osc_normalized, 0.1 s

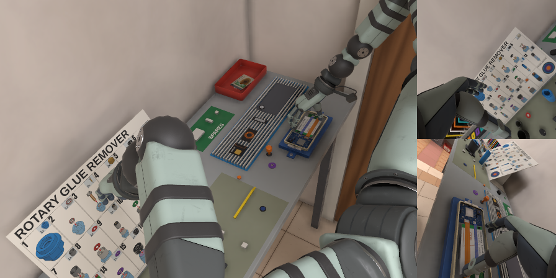R 380 -334 39, 1 0 -100, 68 73 1, 81, tips 13 -9 104, 19 87 105, 5 83 106, -9 34 55. L 468 292 331, 0 0 -100, -100 0 0, 81, tips 13 10 103, 18 -89 104, 3 -89 105, -11 -90 102. Base. Camera 90 513 879, 45 -54 -71, -83 -54 -11

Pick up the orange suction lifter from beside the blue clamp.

[0.000, 0.000, 0.000, 0.000, 0.000, 0.000, -1.00, 0.000, 0.000, 0.000, 0.000, 0.000, 0.000, 0.000, 0.000, 0.000, 0.000, 0.000, 0.000, 0.000, 0.000, 0.000, 0.000, 0.000, 0.000, -1.00, 0.000, 0.000, 0.000, 0.000, 0.000, 0.000, 0.000, 0.000, 0.000, 0.000, 0.000, 0.000, 0.000, 0.000, 0.000]
